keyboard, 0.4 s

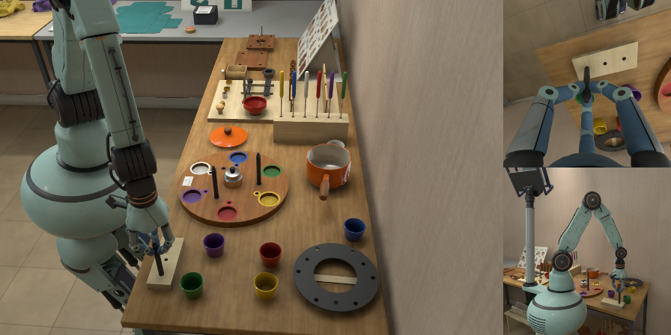R -243 761 680, 0 100 0, 77 0 64, 7, tips 0 -12 146, 9 6 146, -10 5 146. Base. Camera 882, -2 62 79, 100 3 0

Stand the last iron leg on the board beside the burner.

> d1 r28 w1 x7
